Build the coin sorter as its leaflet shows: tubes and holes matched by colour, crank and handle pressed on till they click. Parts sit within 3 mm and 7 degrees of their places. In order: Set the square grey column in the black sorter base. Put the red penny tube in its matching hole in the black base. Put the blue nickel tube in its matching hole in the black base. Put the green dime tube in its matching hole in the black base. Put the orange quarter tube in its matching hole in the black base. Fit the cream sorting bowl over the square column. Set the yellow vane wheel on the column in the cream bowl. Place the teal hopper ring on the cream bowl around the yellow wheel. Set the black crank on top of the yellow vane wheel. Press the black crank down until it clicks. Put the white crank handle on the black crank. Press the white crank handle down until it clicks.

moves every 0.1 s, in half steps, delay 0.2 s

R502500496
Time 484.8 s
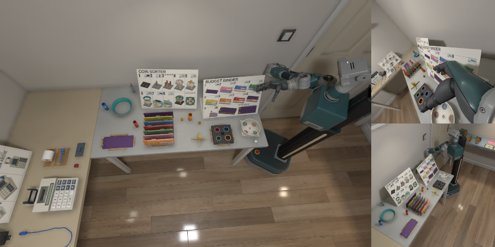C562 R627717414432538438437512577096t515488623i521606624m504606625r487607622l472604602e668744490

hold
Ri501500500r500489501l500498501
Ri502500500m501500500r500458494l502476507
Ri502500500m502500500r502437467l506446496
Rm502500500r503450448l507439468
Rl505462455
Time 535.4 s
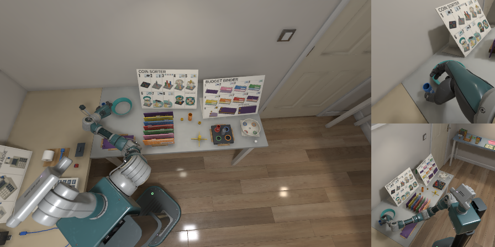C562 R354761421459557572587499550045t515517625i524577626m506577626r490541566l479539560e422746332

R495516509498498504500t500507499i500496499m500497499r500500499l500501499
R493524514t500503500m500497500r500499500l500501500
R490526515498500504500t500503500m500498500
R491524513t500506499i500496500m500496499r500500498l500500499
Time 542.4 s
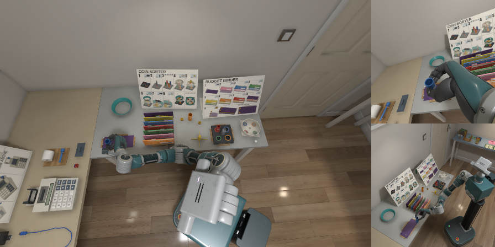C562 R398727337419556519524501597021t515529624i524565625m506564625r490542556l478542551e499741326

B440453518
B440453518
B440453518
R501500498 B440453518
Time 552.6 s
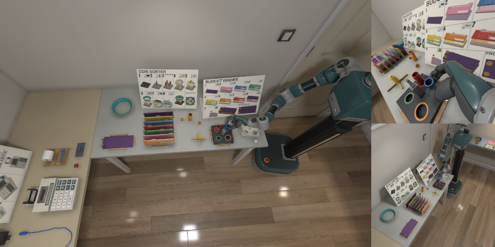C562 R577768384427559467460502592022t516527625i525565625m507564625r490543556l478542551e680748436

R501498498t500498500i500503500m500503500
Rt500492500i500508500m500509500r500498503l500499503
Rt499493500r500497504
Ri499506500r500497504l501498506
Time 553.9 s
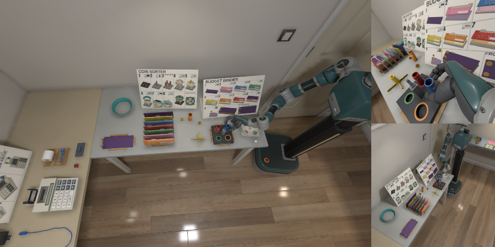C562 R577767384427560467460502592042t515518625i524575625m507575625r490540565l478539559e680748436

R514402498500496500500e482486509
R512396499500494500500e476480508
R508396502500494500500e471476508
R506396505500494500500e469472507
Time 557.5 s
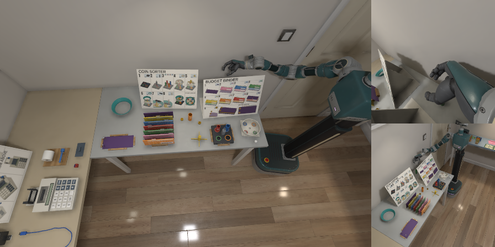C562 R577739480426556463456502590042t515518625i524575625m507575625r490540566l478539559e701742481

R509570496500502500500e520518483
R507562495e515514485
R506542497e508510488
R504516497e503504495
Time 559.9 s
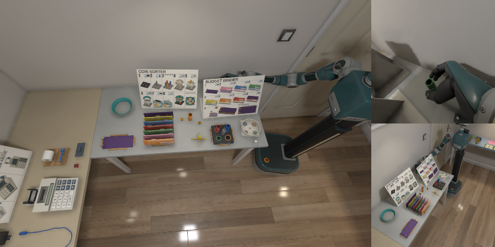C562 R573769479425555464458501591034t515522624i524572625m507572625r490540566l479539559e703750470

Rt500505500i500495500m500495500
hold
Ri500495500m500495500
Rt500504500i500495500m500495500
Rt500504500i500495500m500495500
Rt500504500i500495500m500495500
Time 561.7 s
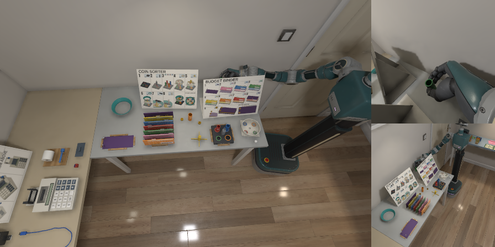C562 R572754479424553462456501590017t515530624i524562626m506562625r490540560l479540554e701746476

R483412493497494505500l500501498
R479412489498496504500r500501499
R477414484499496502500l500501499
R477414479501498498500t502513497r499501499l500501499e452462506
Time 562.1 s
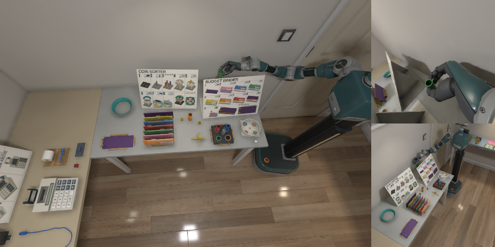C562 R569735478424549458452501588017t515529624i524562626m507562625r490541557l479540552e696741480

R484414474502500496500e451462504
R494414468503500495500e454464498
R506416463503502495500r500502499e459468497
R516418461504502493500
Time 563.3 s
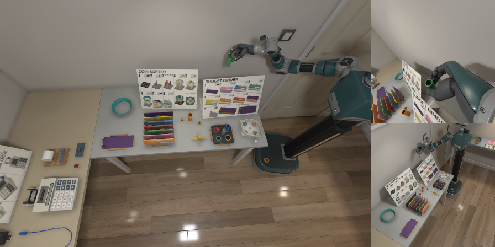C562 R573688461427556461453500588017t515530625i524562626m507562625r490543556l478542551e673722479

hold
R502498496501500498500
hold
R503498495500500500500
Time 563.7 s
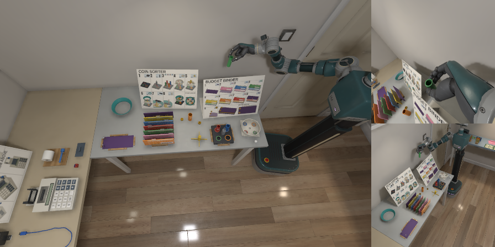C562 R573688461427556461453500588017t515530625i524562626m507562625r490543556l478542551e673722479

hold
hold
Rt503513496i498492497
B500501500
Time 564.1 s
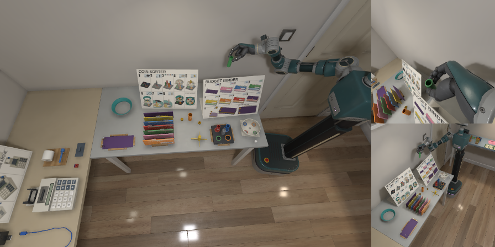C562 R573688461428557461453501588017t515530625i524562626m507562625r490543556l478542551e673722479

B500507497
B501517491
R501498494 B502529485
B502541480
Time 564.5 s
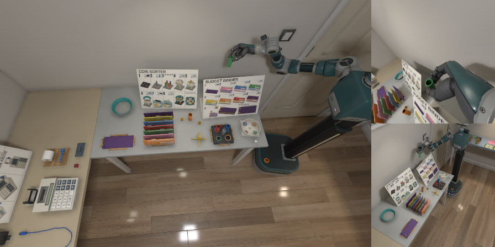C562 R573688461427557461453501588017t516530624i524563625m507562625r490543556l478542551e673722478

B502550475
B503557471
B504562468
B505565466
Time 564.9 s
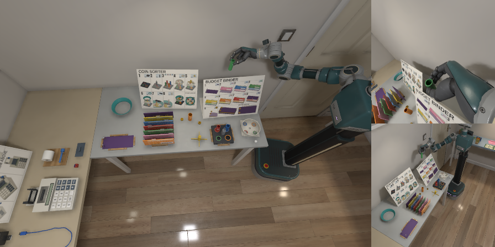C562 R575688452425557466459501591017t516530624i524563625m507562625r490543556l478542551e675722466

B505566466
B504564467
B504559470
B503553473
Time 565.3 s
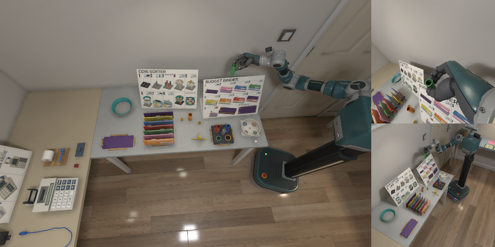C562 R576688441422557474468501595017t516530624i524563625m507562625r490543556l478542551e677722445

B503545477
B502535481
B501524487
B500512494
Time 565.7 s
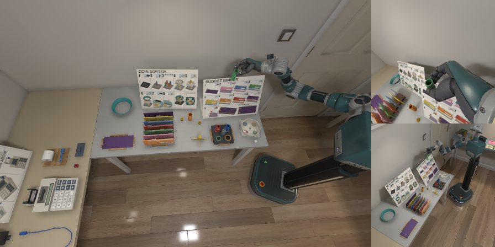C562 R576688432420557480476501597017t516530624i524563625m507562625r490543556l478542551e678722427

Rt501513496 B500504498
B502503497
B503509493
B505516488
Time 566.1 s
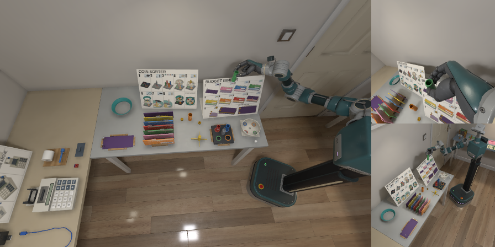C562 R577688431420557481478501598017t516530624i524562625m507562625r490543556l478542551e678722421

B507521485
B509526482
B511530479
B512534475
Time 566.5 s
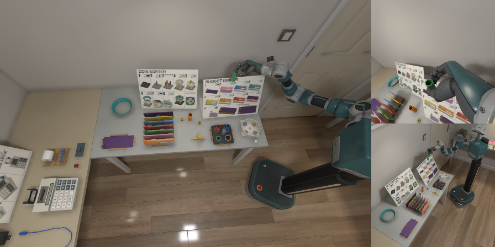C562 R576688430419557484481501598017t516530624i524562625m507562625r490543556l478542551e677722418

B514538472
B515542469
B517546466
B518549464
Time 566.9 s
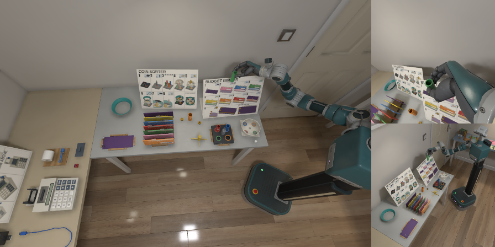C562 R574688429418557491489501599017t516530624i524562625m507562625r490543556l478542551e674722410

B519553461
B521556459
B522559456
B524561455
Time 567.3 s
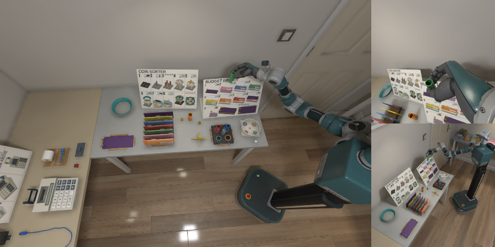C562 R571688428418557500500501600017t516530624i524562625m507562625r490543556l478542551e669722398

B524563453
B525565452
B526567450
B527569449
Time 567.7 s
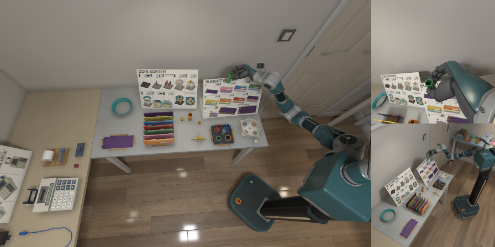C562 R568688426418557511514501599017t516530624i524562625m507562625r490543556l478542551e660722384

B527570448
B527570448
B527570448
B527570448
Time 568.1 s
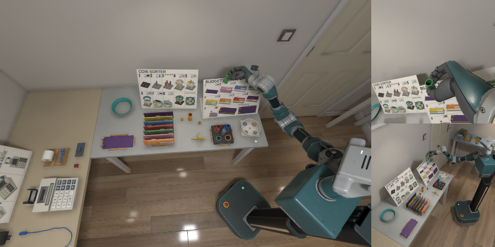C562 R564688426421557524529501596017t516530624i524562625m507562625r490543556l478542551e649722369

B527570448
B527569449
B526568450
B526567451
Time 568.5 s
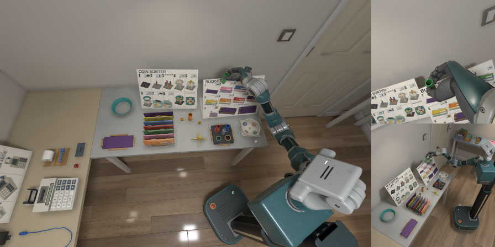C562 R560688425426557536544501590017t516530624i524562625m507562625r490543556l478542551e635722356

B525565451
B524563453
B523561455
B522558457
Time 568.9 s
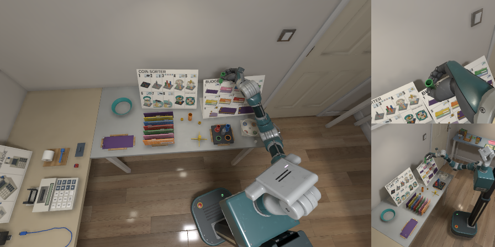C562 R555688426432557546556501583017t516530624i524562625m507562625r490543556l478542551e620722347

B521555459
B519552462
B518549464
B516545467
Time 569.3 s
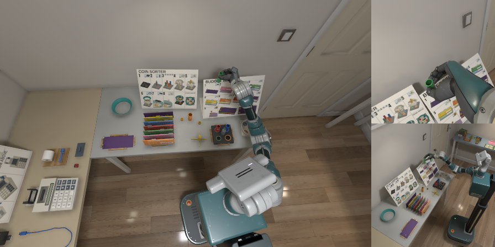C562 R552688427438557554566501575017t516530624i524562625m507562625r490543556l478542551e605722340

B515541469
B513537473
B512532476
Rt500513497 B510528480
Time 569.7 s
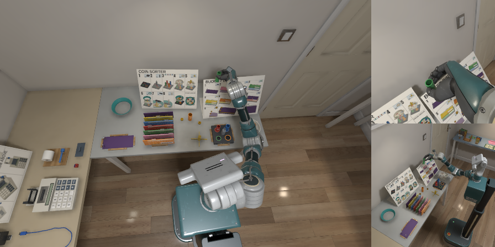C562 R550688428444557560573501568017t516530624i524562625m507562625r490543556l478542551e594722336

B508523483
B506519486
B505514489
B503509493
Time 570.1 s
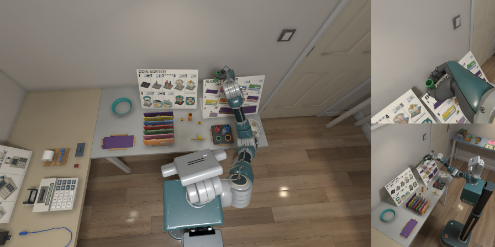C562 R548688428447557563577501564017t514529624i524562625m507562625r490543556l478542551e586722334

B501504497
hold
Rt503513496
hold
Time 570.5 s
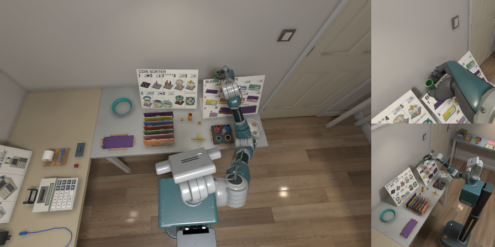C562 R548688429448557564578501562017t514529624i524562625m507562625r490543556l478542551e584722333

hold
R499510484
R504526466500504500500
R507546447500510500500
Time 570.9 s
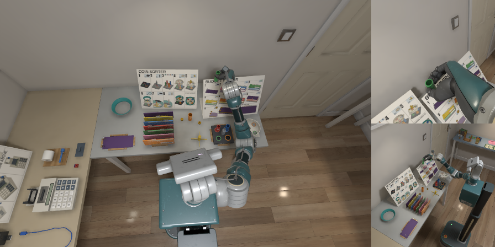C562 R548688428448557564578501562017t515530624i524562625m507562625r490543556l478542551e584722333

R505560435498514499500
R502570427498520499500
R498572425498524499500e508550441
R496572421498526499500e504548441
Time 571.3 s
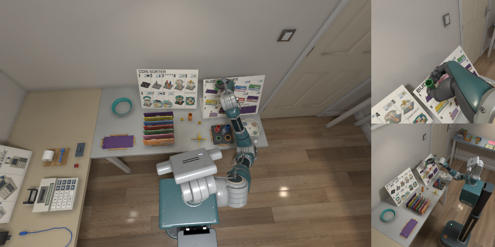C562 R550699417454557568583501556017t515530624i524562625m507562625r490543556l478542551e586730325

R497570419497528501500e496546442
R497570419497528501500e492544442
R497572419497528501500e494540438
R500572421498526499500
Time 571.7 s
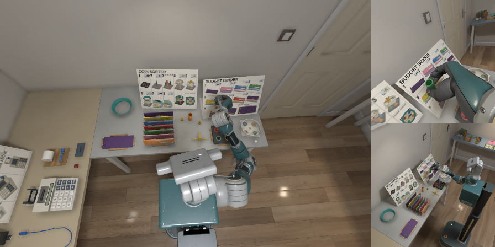C562 R551714400468557575592502538017t515530624i524562625m507562625r490543556l478542551e587741312

R505572421498522499500
R508574423496518500500
R512574425497516501500e514518417
R516576430497514501500e520510414
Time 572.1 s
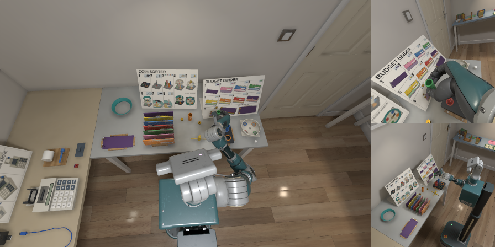C562 R552730384481558579598503521017t515530624i524562625m507562625r490543556l478542551e586749297

R518578435497512501500e522502410
R520582443498512499500e522496414
R521582455498510499500e521492425
R515570472500506500500e511494447
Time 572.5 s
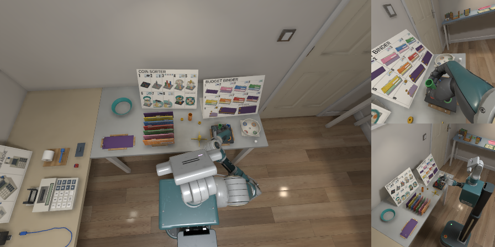C562 R557747370488560579599504511017t515530624i524562625m507562625r490543556l478542551e590752279

R507552486500504500500e505496469
R501528494
hold
hold
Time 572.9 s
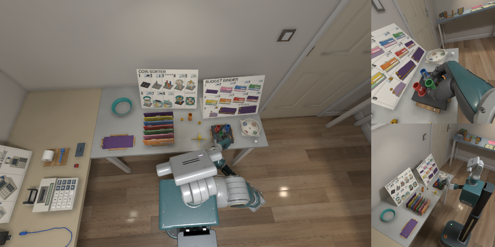C562 R560760365492560580600504506017t515530624i524562625m507562625r490543556l478542551e592751267

hold
hold
hold
R500498500
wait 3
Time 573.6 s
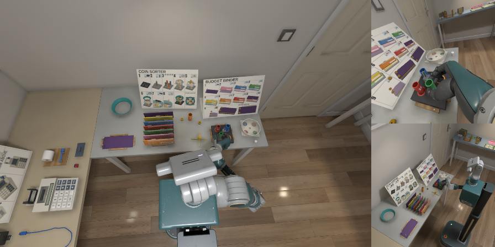C562 R560760365492560580600504506017t515530624i524562625m507562625r490543556l478542551e592751266

R498504499
R496508498
R496512498
R497512496
R497510496
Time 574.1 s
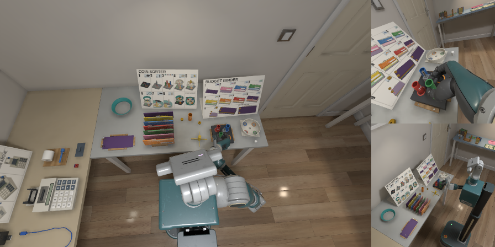C562 R560762365492560580600504506017t515530624i524562625m507562625r490543556l478542551e592751266

R496506498
R498510499
R498516499
R499518497501500498500
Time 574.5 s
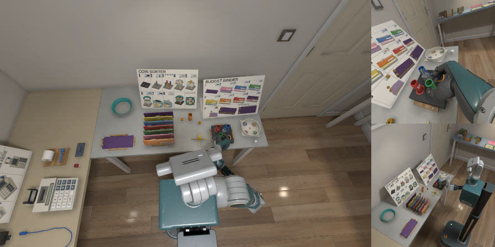C562 R560764365492560580600504506017t515530624i524562625m507562625r490543556l478542551e592751265

R499516497
R498510499
hold
hold
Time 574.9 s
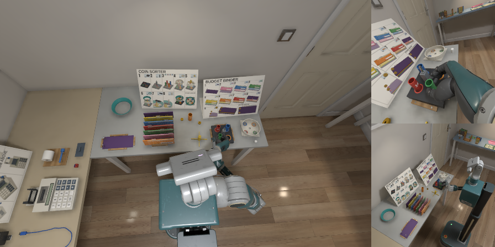C562 R560768365493560580600504506017t515530624i524562625m507562625r490543556l478542551e591751264

Rt501510497i499494498m500497499
R498500499t500503499i500498499m500499499
R498498499t500499500i500501500m500501500
Rt500499500i500501500m500501500
Rt500498500i500502500m500502500
Rt500498500i500502500m500503500
Rt500495500i500506500m500507500r500499501l500499501
Rt500490500i500511500m500512500r500499502l501497503
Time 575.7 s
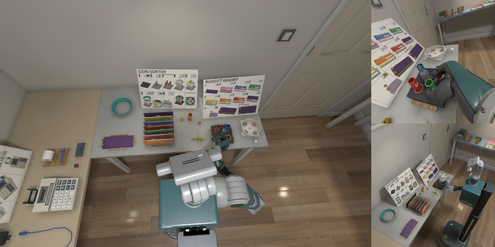C562 R560768365493560580600504506022t515527624i524564625m507564625r490543556l478542551e591751264

Rt500490500i500512500m500512500r500498506l500499504
Rr500499504l500499503
Rr500498506l501500505
Rr500499505l501499504
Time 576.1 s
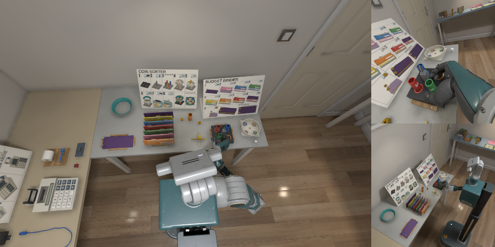C562 R560768365493560580600504506044t515517624i524576625m507576625r490541560l478540554e591751264

Rl501500504
Rr500500502l500500502
R499494497
R500478491e512492502
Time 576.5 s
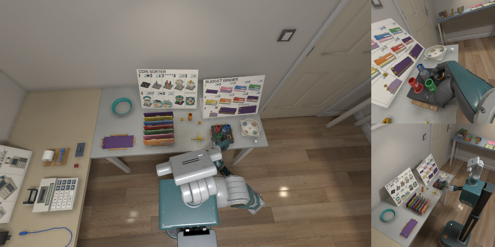C562 R560768365493560580600504506048t515516624i524578625m507578625r490540565l479539559e591751264

R494464490e511494506
R469456509500494500500e491508527
R442458533502488501500e468522549
R423470553503484499500e458524564
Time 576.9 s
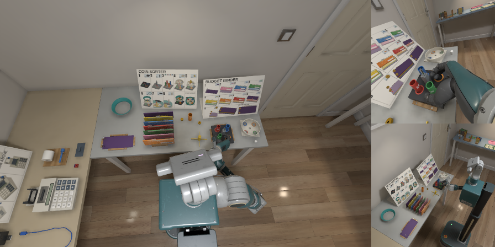C562 R559762363492560580600504507048t515515624i524578625m507578625r490540566l479539559e592750264

R418484563503480499500e457518566
R416494567503476499500e462510564
R416500567503472499500
R418502568503472499500
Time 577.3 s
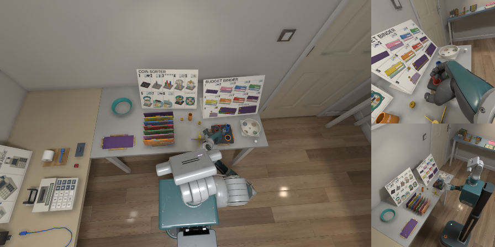C562 R543757375482559579598503520048t515515624i524578625m507578625r490540566l479539559e584755277

R418504568503474499500
R420506567503476499500e466498557
R425512562502480501500e467494555
R444516552502486501500e472496542
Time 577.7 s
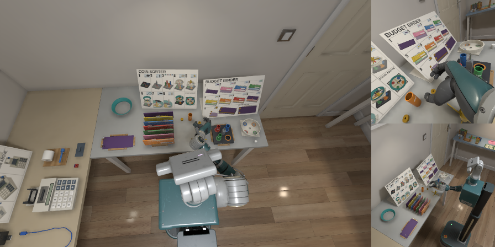C562 R524758390468557575592501538048t515515624i524578625m507578625r490540566l479539559e575756290

R462518534502492501500e478498525
R481512515
hold
hold
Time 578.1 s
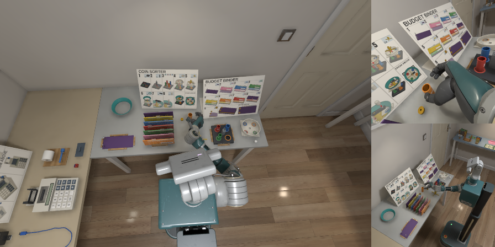C562 R513761400461556573589501546048t515515624i524578625m507578625r490540566l479539559e569755299

hold
R500500500
hold
R497504501t500501500i500499500
R493512505t500506500i500497500m499497500r500500499l500500499
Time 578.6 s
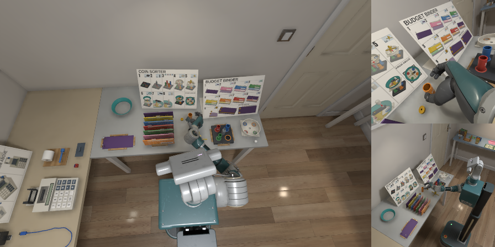C562 R513761400461556573589501546048t515515624i524578625m507578625r490540566l479539559e568755299

R490520511498500499500t500502500i500498500m499498500r500500501l501500500
R489526517t500503500r500500501
R489528517t500507499i499496499m500496499r500500499l500500499
R489524512500498500500t500502500i500499500m500499500r500500499l500500501
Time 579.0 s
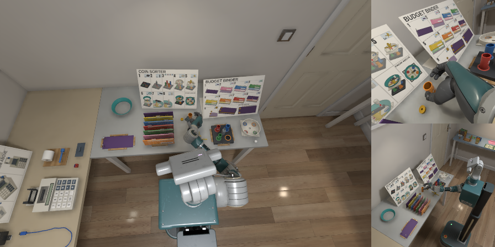C562 R512764403461557573589501546042t515519624i524576625m506576625r490540566l479539559e567756300

R494516508t500498500r499500500l500500501
Rr500500501
R498500499
hold
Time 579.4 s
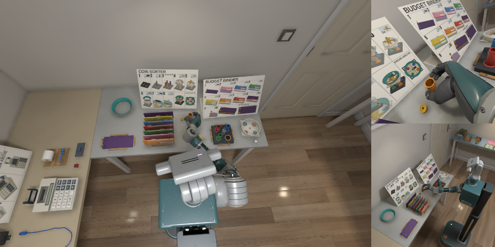C562 R510769405461557572588502547039t515520624i524575625m506575625r490540566l479539560e565756301

hold
Rt500505500i500495500m500496500
hold
Ri500495500m500495500
Rt500504500i500495500m500496500
Ri500495500m500496500
